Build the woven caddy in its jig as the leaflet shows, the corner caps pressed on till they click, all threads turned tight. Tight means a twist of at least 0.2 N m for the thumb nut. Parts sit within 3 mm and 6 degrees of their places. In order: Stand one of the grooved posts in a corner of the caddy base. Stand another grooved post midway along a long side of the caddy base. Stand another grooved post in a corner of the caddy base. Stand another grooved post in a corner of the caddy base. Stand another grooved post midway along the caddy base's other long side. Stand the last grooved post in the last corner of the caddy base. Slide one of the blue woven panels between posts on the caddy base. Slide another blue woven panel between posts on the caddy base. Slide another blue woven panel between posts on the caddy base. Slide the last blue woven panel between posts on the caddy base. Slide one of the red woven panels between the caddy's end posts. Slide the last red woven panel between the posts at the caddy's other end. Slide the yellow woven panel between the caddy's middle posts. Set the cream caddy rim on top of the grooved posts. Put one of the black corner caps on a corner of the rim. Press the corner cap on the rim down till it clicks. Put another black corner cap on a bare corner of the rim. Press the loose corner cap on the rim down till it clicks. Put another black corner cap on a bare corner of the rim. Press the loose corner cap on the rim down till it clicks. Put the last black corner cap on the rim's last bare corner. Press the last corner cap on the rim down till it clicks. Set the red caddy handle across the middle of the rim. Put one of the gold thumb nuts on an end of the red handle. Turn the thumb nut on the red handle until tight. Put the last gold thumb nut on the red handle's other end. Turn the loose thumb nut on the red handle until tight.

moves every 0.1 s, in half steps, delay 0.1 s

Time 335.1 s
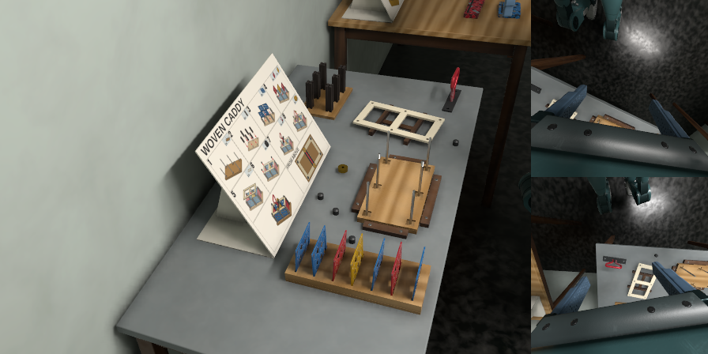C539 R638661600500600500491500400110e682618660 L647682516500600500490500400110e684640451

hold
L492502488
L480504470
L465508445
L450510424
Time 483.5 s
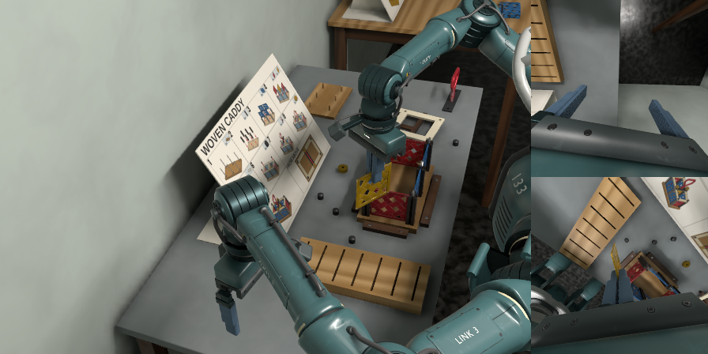C539 R542689477500600501452499588001e598633527 L481687398500600500444500417110e521651337

R527476553500540500500
R527482553500538500500
R529490554500538500500e547488527
R530498557500538500500
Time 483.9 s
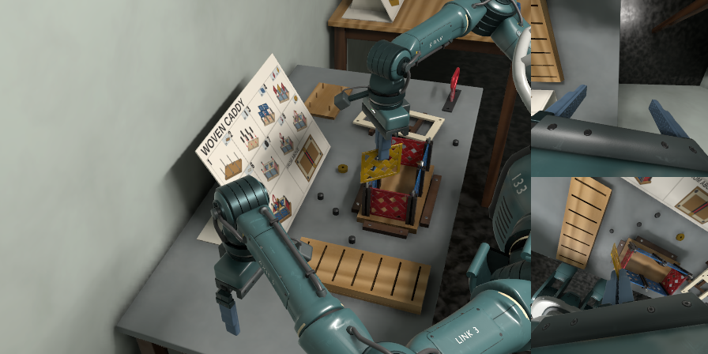C539 R548685488500600501479499598001e608631533 L481687398500600500444500417110e521651337

R532502557500540500500
R534508558500540500500
R534512558500538500500
R534514558500538500500
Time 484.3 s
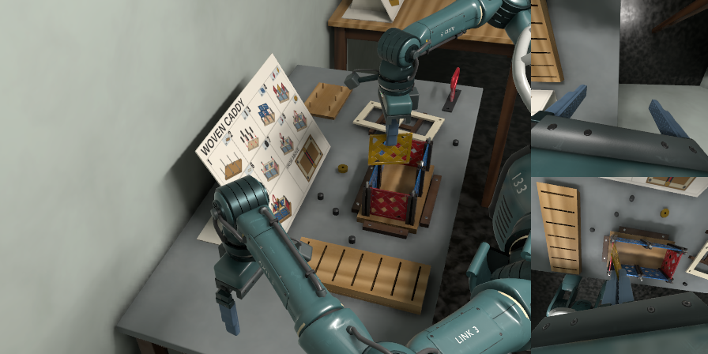C539 R554686499500600500504500600001e616631538 L481687398500600500444500417110e521650337

R532512557501538498500
R530510552501534498500
R525510543500528500500
R519514532500522500500
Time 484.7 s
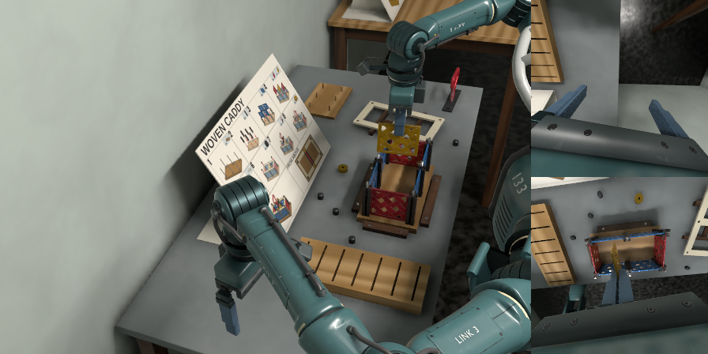C539 R561689511500600500531500595001e628634545 L481687398500600500444500417110e521650337

R512518523500514500500e519504506
R506518511500506500500
R500514504
R500510500
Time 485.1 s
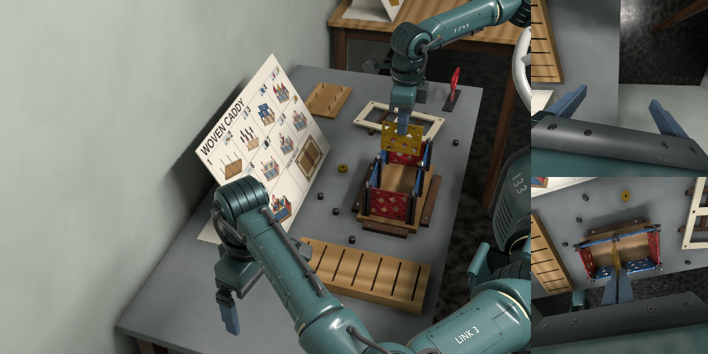C539 R562692514500600500537500593001e631635546 L481687398500600500444500417110e521651337

hold
R500502500
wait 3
R503504499501502498500
R503510499
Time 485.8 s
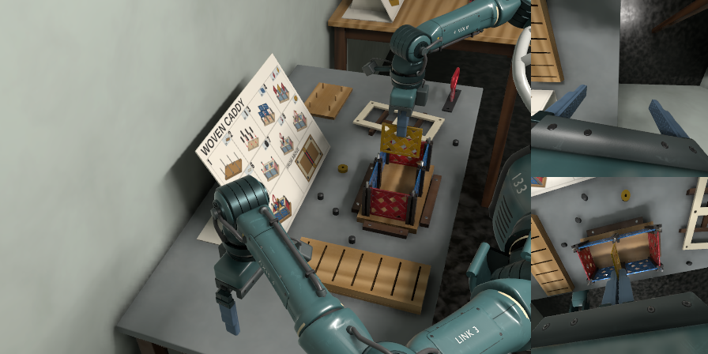C539 R562693514500600500537500593001e631636546 L481687398500600500444500417110e521650337

R502518501501502498500
R500522500
R500522500
R500518500
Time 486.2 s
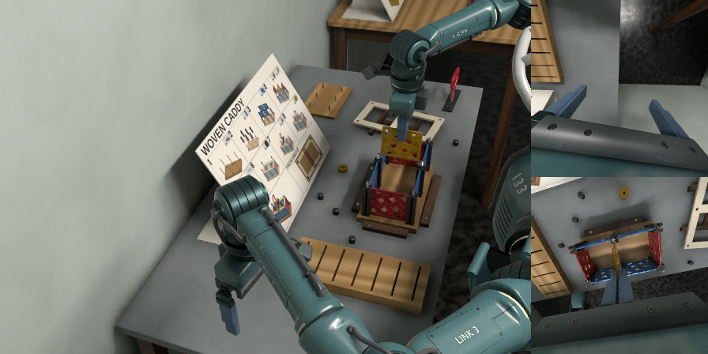C539 R563697514501600501538499592001e630637546 L481687398500600500444500417110e521650337

R500512500
R500508500
R500506500
R500506500
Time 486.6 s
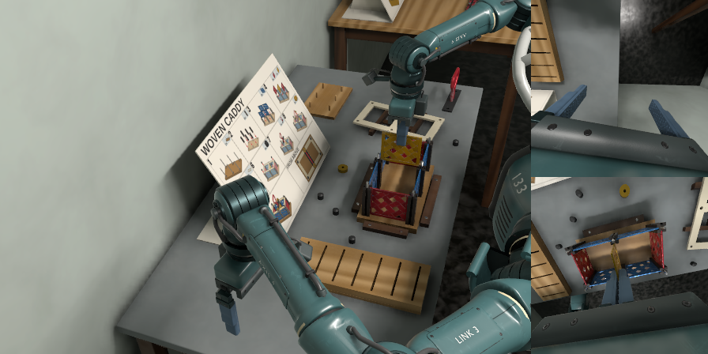C539 R562699514501600501538499592001e629638547 L481687398500600500444500417110e521650337

R500506500
R500506500
hold
hold
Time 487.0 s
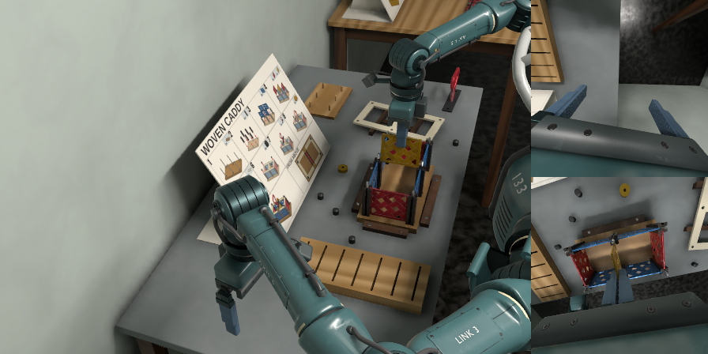C539 R562700514501600501538499592001e629638547 L481687398500600500444500417110e521651337

hold
R500522500
R500544500
R500564500
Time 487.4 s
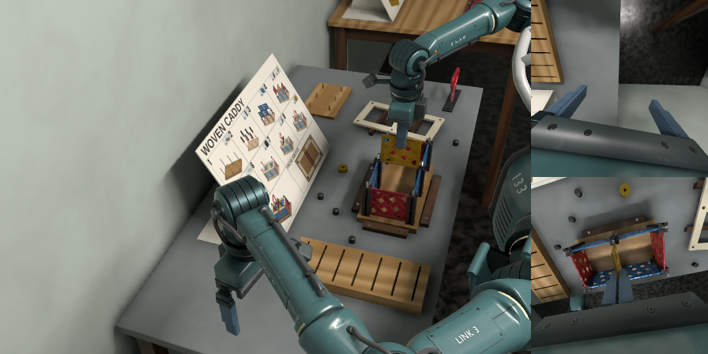C539 R562702514501600501538499592001e629639547 L481687398500600500444500417110e521650337

R499568502
R502560501e491518505
R502548501
R500532500
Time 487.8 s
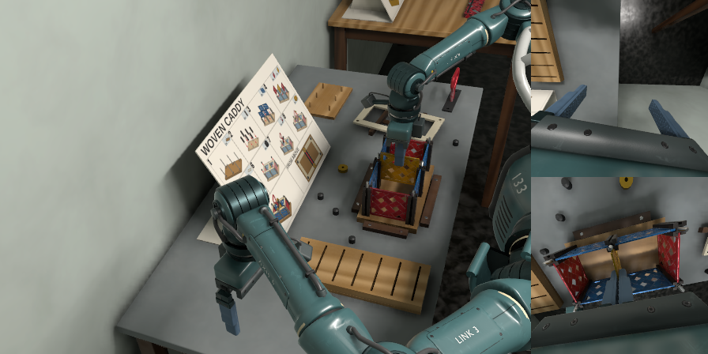C539 R563715514501600501538499592001e627644548 L481687398500600500444500417110e521650337

R500520500
R500508500
R500504500
hold
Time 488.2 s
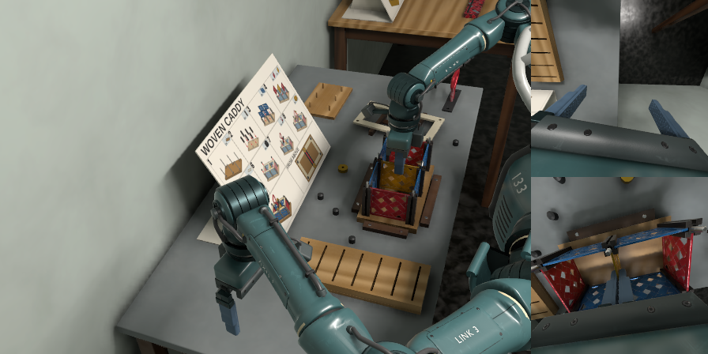C539 R563720514501600501538499592001e626645549 L481687398500600500444500417110e521650337

hold
R500502500500500500517
hold
hold
hold
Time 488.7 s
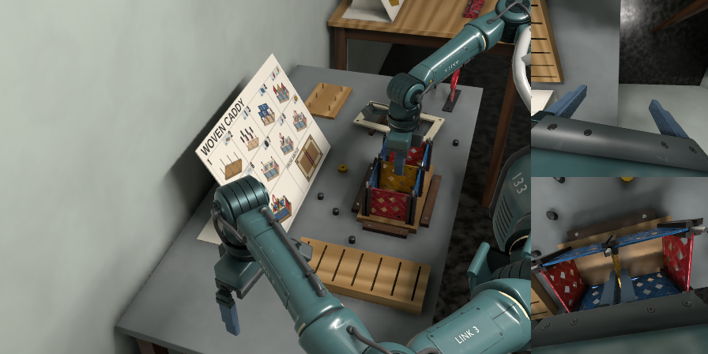C539 R563720514502600501538499592010e626645549 L481687398500600500444500417110e521650337

hold
hold
R499486502
R500466500
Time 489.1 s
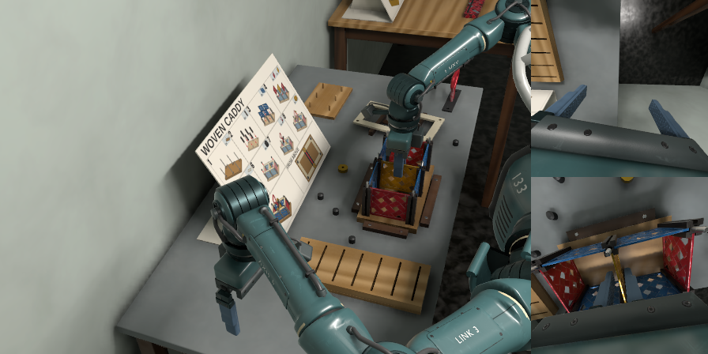C539 R563720514501600501538499592018e626645549 L481687398500600500444500417110e521650337

R500438500
R501412503
R503412514500492500525
R506440531500482500500
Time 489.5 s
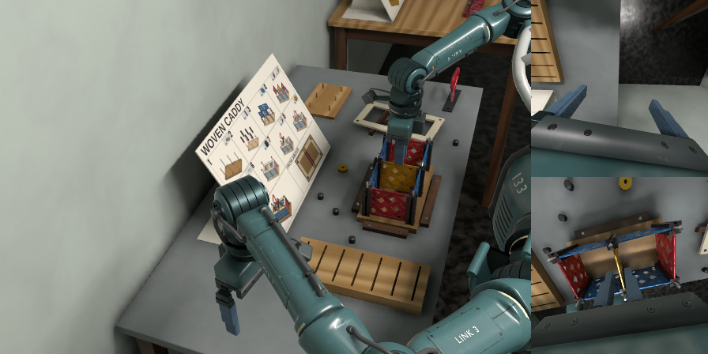C539 R563709515501600501538499592018e628641548 L481687398500600500444500417110e521650337

R510472552500472500500e533500505
R512492567500466500500
R513500571500462500500
R514506574500460500500
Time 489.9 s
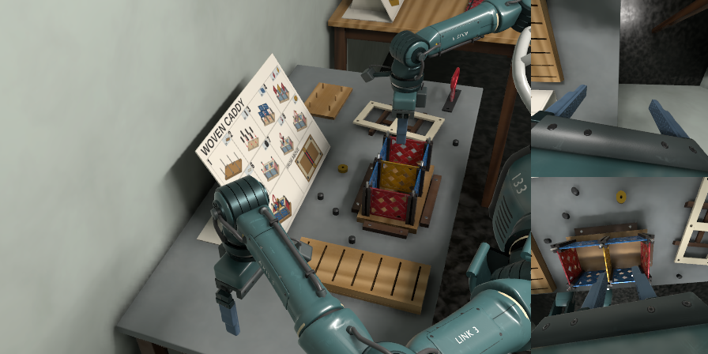C539 R565700526501600501518499598043e637642550 L481687398500600500444500417110e521651337

R514506574500460500500
R514506574500460500500
R514508574502460501500
R512512573502460501500
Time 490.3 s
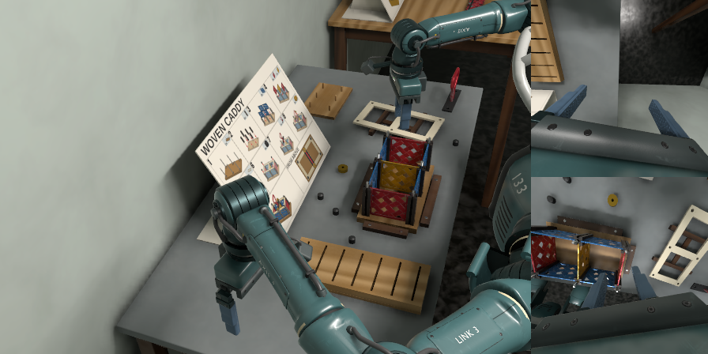C539 R567701539501600500493500600043e641646551 L481687398500600500444500417110e521651337

R513516571500460500500e518512504
R514518569500460500500
R514518569502460501500
R514522569502460501500
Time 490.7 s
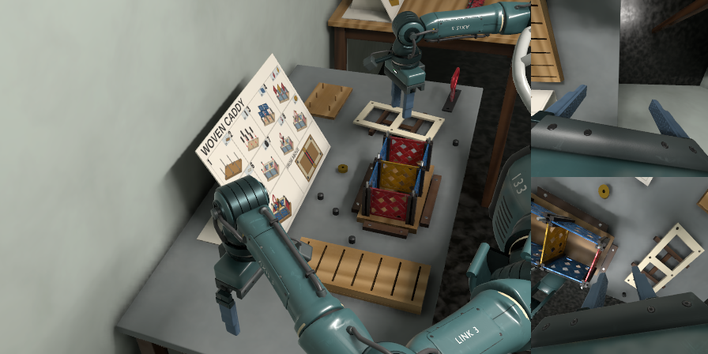C539 R570704554500600500465500594043e645649552 L481687398500600500444500417110e521651337

R512526568500460500500
R512528568500460500500
R512528568499460502500
R512526568501460503500
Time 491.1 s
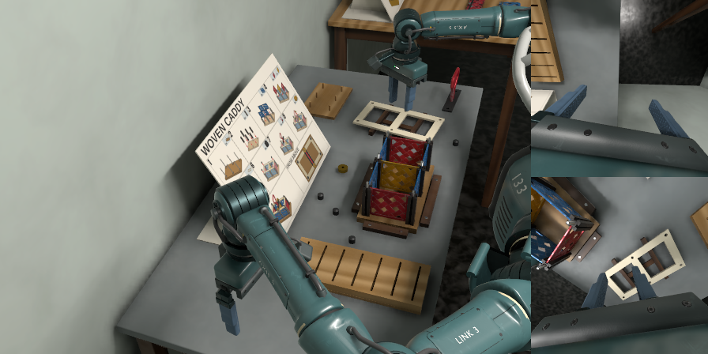C539 R573709569500600500440500580043e646653553 L481687398500600500444500417110e521651337

R511526564502462501500
R510524557500466500500
R507522544500472500500
R506524531502482501500
